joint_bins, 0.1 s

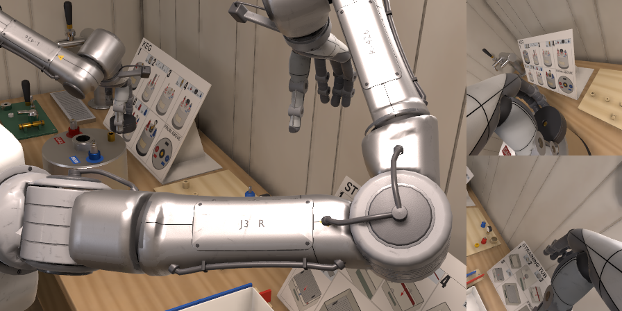R joints 62 86 -16 112 -93 99 -139, 499 -333 538, 0 0 -100, 100 0 0, 104, tips 9 -10 133, 25 112 135, 7 113 135, -11 113 131. L joints 91 61 -99 116 56 -80 119, 679 240 280, 1 -1 -100, -81 -59 -1, 53, tips 13 -15 134, 26 -84 136, 7 -85 135, -11 -46 60. Torso joints 766. Base. Camera -367 -785 980, 73 50 -48, 58 -82 3

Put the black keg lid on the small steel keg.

128 128 128 128 128 128 128 255 128 128 128 128 128 128 128 128 128 128 128 128 128 135 129 132 134 121 135 93 128 128 128 128 128 128 128 128 128 128 128 128 128 128 128 128
